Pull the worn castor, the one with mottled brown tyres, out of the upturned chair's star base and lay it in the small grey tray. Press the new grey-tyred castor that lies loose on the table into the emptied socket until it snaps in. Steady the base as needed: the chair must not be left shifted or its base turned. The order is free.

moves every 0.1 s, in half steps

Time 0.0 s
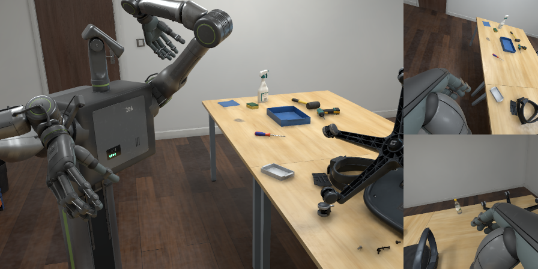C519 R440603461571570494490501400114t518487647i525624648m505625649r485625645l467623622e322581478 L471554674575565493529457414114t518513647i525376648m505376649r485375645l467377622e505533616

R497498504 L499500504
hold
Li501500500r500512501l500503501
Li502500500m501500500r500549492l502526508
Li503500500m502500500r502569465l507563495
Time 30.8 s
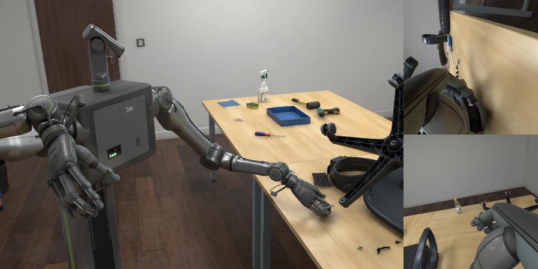C519 R440603462571570494490501400114t518487647i525624648m505625649r485625645l467623622e321581478 L619733659577562513483500599052t518482648i528415649m508409649r488452577l475453569e502690719

Lt501481497i499510498m499510497r500500496l501499497
Lr500500497l501499497
Lt501487498i499509499m500507499r500500497
Lt500493499i500506500m500505500r500499497l500500497
Lt499509503i501495502m501496503r500500506l500501506
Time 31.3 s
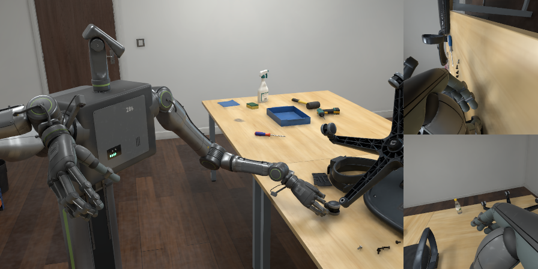C519 R440603462571570494490501400114t518487647i525624648m505625649r485625645l467623622e321581478 L619733659577562513483500599019t519461645i527427647m507421647r489452572l475452565e502690719

Lt498507503i501496502m500498503
Lt499502502i501501501m500502502l500501505
Lt500496500m500505500
Lt500494500i500506500m500506500
Li500505500m500506500
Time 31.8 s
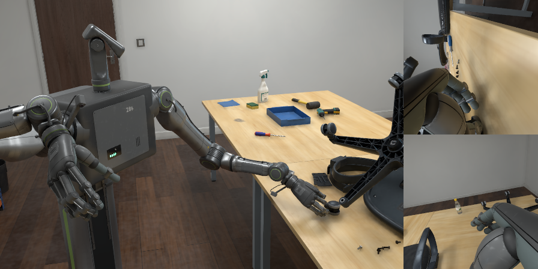C519 R440603462571570494490501400114t518487647i525624648m505625649r485625645l467623622e321581478 L619733659577562513483500599021t518464648i529427649m507423649r489452578l475454571e502690719

Lt500497500i500505500m500505500
Lt500496500i500506500m500506500
Lt500496500i500506500m500506500
Lt500496500i500506500m500506500
Lt500496500i500505499m500506499
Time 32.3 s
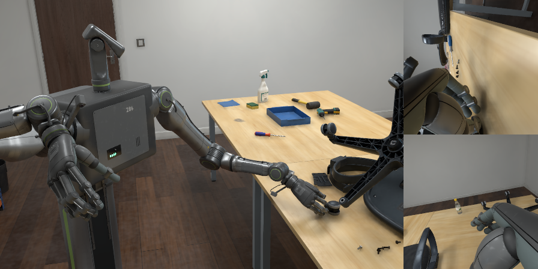C519 R440603462571570494490501400114t518487647i525624648m505625649r485625645l467623622e321581478 L619733659577562513483500599007t518459648i529435650m507432650r489452578l475454571e502690719

Lt500496500m500506499
Lt500496500i499501500m500505500
Lt499496500
Lt499496500m500501500
Lt500499499i500501499m500501499
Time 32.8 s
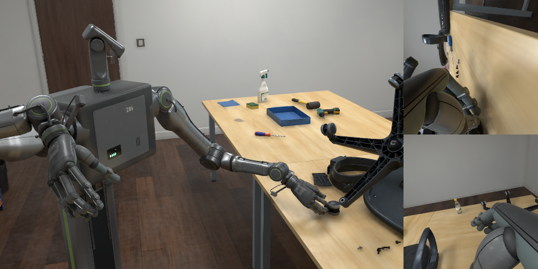C519 R440603462571570494490501400114t518487647i525624648m505625649r485625645l467623622e321581478 L619733659577562513483500599000t518453648i528439649m507439649r489452578l475454571e502690719

Lt501492497i499505498m500504498r500500498l500500499
Lt502486495i498507498m499507497r500500496l501500497
Lt502485495i498507498m499507497
Lt501494499i499503499m500502499r500500496l501499497
Lt500499500i500501500m501500500r500500497l501499497
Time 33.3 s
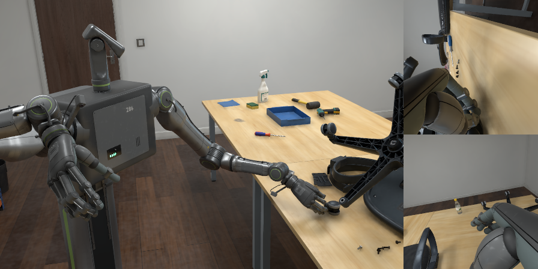C519 R440603462571570494490501400114t518487647i525624648m505625649r485625645l467623622e321581478 L619733659577562513483500599000t518450647i528440649m507441648r489452574l475453567e502690719

Li500501499r500500497l500500497
Lr499499498l500499498
Lt500497499r499498499
Lm499501499
Ll500500501
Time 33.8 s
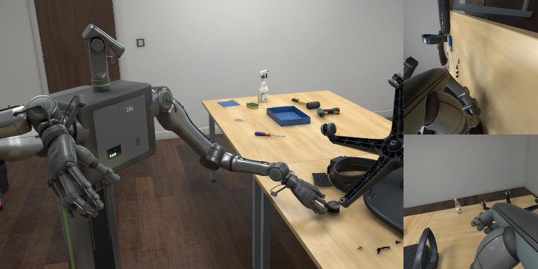C519 R440603462571570494490501400114t518487647i525624648m505625649r485625645l467623622e321581478 L619733659577562513483500599000t518451648i528440649m508440649r488451571l475452564e502690719

Lr500500501
hold
hold
hold
hold
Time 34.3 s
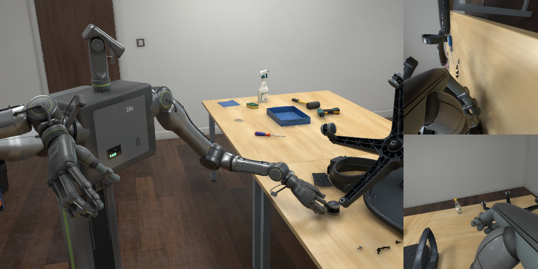C519 R440603462571570494490501400114t518487647i525624648m505625649r485625645l467623622e321581478 L619733659577562513483500599000t518451648i528439649m507440649r488451572l474452565e502690719

hold
hold
hold
hold
hold
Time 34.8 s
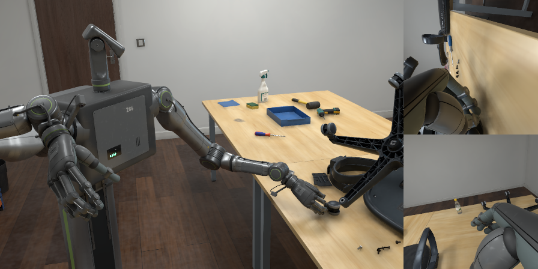C519 R440603462571570494490501400114t518487647i525624648m505625649r485625645l467623622e321581478 L619733659577562513483500599000t518451648i528439649m507440649r488451572l474452565e502690719

hold
hold
hold
hold
hold
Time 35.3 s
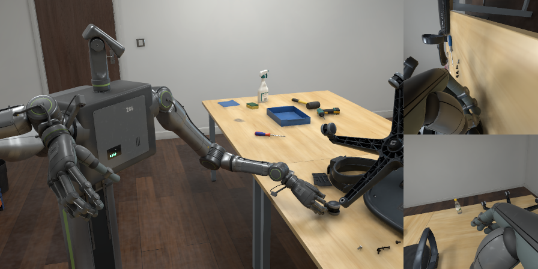C519 R440603462571570494490501400114t518487647i525624648m505625649r485625645l467623622e321581478 L619733659577562513483500599000t518451648i528439649m507440649r488451572l474452565e502690719

L496478501500496500500t500499500i500500501m500499500
L492458501498492502500t500514502i502485503m501484503r500500502l501501501
L492448499496480503500t500535503i504464503m501464503l500500502
L494454497493468505500t500545500i502457500m500454500r500500502l500500502
L500462498491460505500t500535498i499466497r500500502l500500502
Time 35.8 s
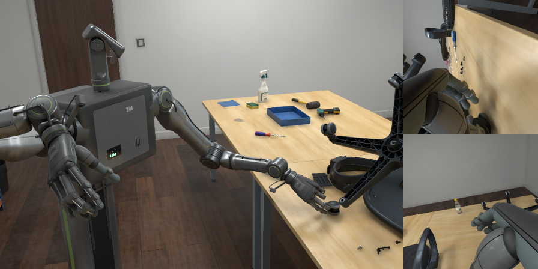C519 R440603462571570494490501400114t518487647i525624648m505625649r485625645l467623622e321581478 L617726659575564519474502597060t518483651i531406653m508405652r488451574l474452567e502690720

L504466499491456505500i497482496m500483497r500500502l500500502
L508470501491454505500i498493498m500494499r500500502l500500502
L510472503491452505500r500500502
L512472504491452505500r500500502
L512476504491452505500r500501502l501501501
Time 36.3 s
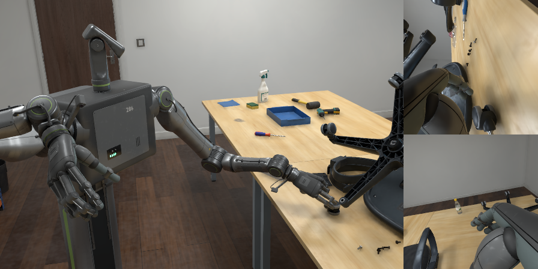C519 R440603462571570494490501400114t518487647i525624648m505625649r485625645l467623622e321581478 L618721660564568535448505585096t518501648i529388649m508387649r488451577l474452570e504692712

L516478504491454505500
L516484504491454507500
L518486504491454507500
L519488507491454507500
L521490507491454507500
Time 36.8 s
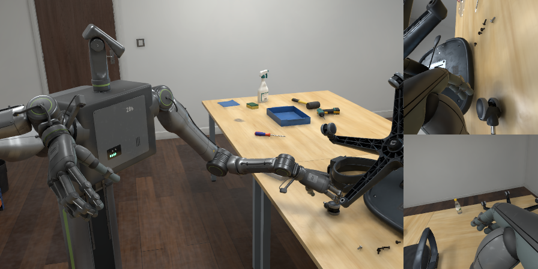C519 R440603462571570494490501400114t518487647i525624648m505625649r485625645l467623622e321581478 L622717661545574550420508560096t518501648i529388649m508387649r488452579l475453571e510691701

L521492507491454507500
L521494507491454505500
L524496505493454505500
L524500505493454507500
L526500505491454507500
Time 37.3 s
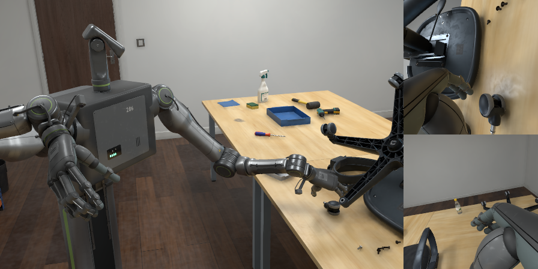C519 R440603462571570494490501400114t518487647i525624648m505625649r485625645l467623622e321581478 L625717663525579556406507533096t518501648i529388649m508387649r488452579l475453571e519686689

L523502507491454507500
L523502507491454505500
L524506505491456505500
L522506505491458505500
L518506504493464505500
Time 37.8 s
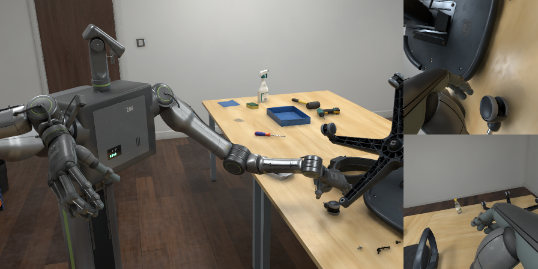C519 R440603462571570494490501400114t518487647i525624648m505625649r485625645l467623622e321581478 L630719664500584555400502497096t518501648i529388649m508387649r488452579l475453571e529677676

L514504504496472503500
L508502503498482502500
hold
hold
hold
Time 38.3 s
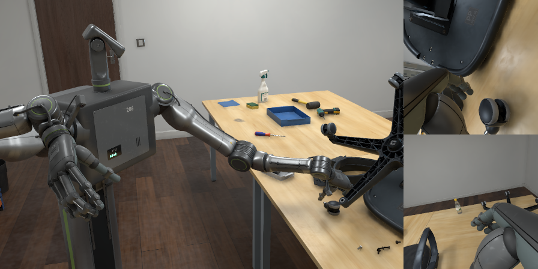C519 R440603462571570494490501400114t518487647i525624648m505625649r485625645l467623622e321580478 L631719664491585553401500483096t518501648i529388649m508387649r488452579l475453571e533671671

hold
hold
hold
hold
hold
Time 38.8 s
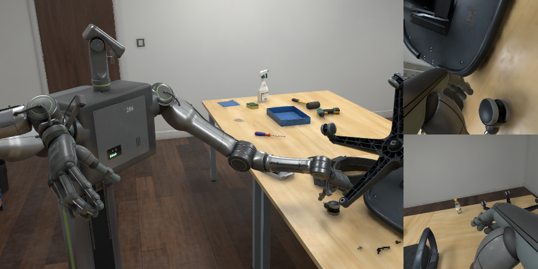C519 R440603462571570494490501400114t518487647i525624648m505625649r485625645l467623622e321580478 L631719664492585553401500484096t518501648i529388649m508387649r488452579l475453571e533671671

hold
hold
hold
hold
hold
